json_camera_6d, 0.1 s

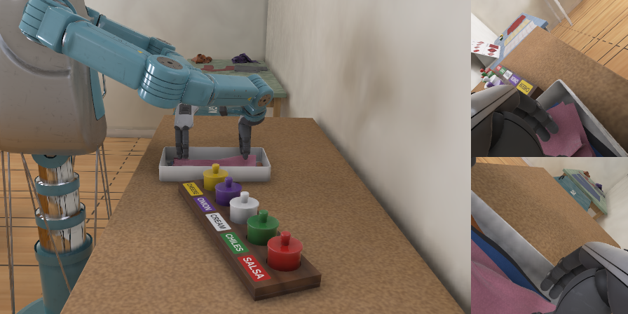R 27 -15 1314, -3 95 32, -5 -32 95, 31, tips 15 24 125, 21 69 126, 4 69 125. L -152 -16 1298, -3 95 32, -8 -32 94, 31, tips 15 -24 124, 21 -70 126, 4 -70 125. Base. Camera 458, 3 -95 -32
{"right": {"position": [0.027, -0.015, 1.314], "rotation": [-0.998, -0.011, -0.059, -0.052, -0.321, 0.945], "gripper": 0.031, "thumb": [0.015, 0.024, 0.125], "index": [0.021, 0.069, 0.126], "middle": [0.004, 0.069, 0.125]}, "left": {"position": [-0.152, -0.016, 1.298], "rotation": [-0.996, -0.002, -0.086, -0.081, -0.319, 0.944], "gripper": 0.031, "thumb": [0.015, -0.024, 0.124], "index": [0.021, -0.070, 0.126], "middle": [0.004, -0.070, 0.125]}, "base": [0.000, 0.000, 0.000]}

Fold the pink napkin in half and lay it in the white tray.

{"right": {"position": [0.027, -0.029, 1.321], "rotation": [-0.998, -0.011, -0.060, -0.053, -0.322, 0.945], "gripper": 0.031, "thumb": [0.015, 0.024, 0.125], "index": [0.021, 0.070, 0.125], "middle": [0.004, 0.069, 0.125]}, "left": {"position": [-0.152, -0.029, 1.304], "rotation": [-0.996, -0.003, -0.087, -0.081, -0.319, 0.944], "gripper": 0.031, "thumb": [0.015, -0.024, 0.124], "index": [0.021, -0.070, 0.126], "middle": [0.004, -0.070, 0.125]}, "base": [0.000, 0.000, 0.000]}
